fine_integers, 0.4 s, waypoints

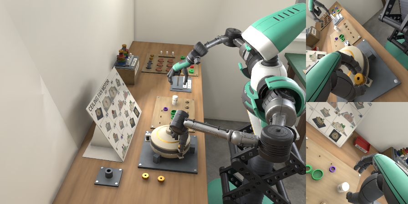R 448 -215 151, 0 1 -100, 100 1 0, 56, tips 15 11 124, 24 82 125, 7 82 126, -10 40 66, -21 39 60. L 411 276 105, -1 1 -100, 7 100 1, 34, tips 15 -23 125, 24 -72 126, 6 -71 126, -10 -40 66, -21 -39 59. Base. Camera 456 1283 926, 7 -85 -52, -99 -10 3
44784,-21469,15073,-22048,-22322,-87,5581,1508,1121,12431,2408,8187,12532,654,8218,12557,-970,4048,6619,-2134,3935,5993,41130,27557,10534,-1069,-31342,-191,3403,1484,-2255,12456,2399,-7167,12569,634,-7148,12568,-978,-4016,6570,-2115,-3881,5942,0,0,0

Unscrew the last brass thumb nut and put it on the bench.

44790,-21487,15047,-22039,-22316,-88,5607,1514,1130,12433,2408,8151,12525,650,8222,12553,-971,4050,6556,-2115,3937,6004,41213,27388,10572,-14534,-27739,-157,3420,1467,-2257,12455,2399,-7219,12569,635,-7135,12566,-984,-4030,6572,-2085,-3883,5942,2,-9,-3
